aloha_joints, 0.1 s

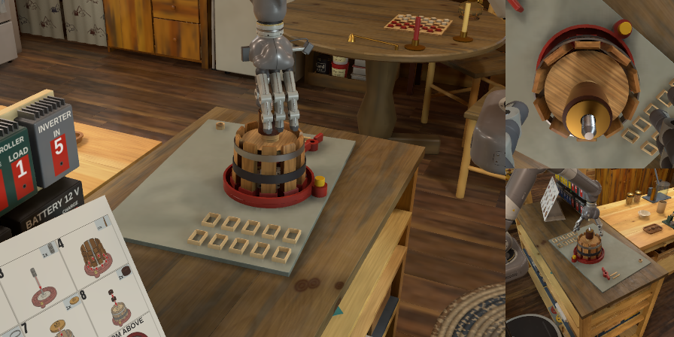R joints -4 32 3 96 -17 63 -138, 623 76 215, -3 2 -100, -62 78 4, 138, tips 0 -82 179, 30 92 178, 0 79 181, -30 92 178. Torso joints 840. Base. Camera 78 1393 806, 36 -81 -46, -91 -41 1
[-0.075, 0.555, 0.060, 1.667, -0.304, 1.104, -2.410, 0.90, 0.000, -0.082, 0.179, 0.030, 0.092, 0.178, 0.000, 0.079, 0.181, -0.030, 0.092, 0.178, 0.840, 0.000, 0.000, 0.000]

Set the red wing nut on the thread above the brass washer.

[-0.075, 0.557, 0.061, 1.665, -0.304, 1.106, -2.411, 1.00, 0.000, -0.092, 0.176, 0.030, 0.091, 0.178, 0.000, 0.088, 0.179, -0.030, 0.091, 0.178, 0.841, 0.000, 0.000, 0.000]
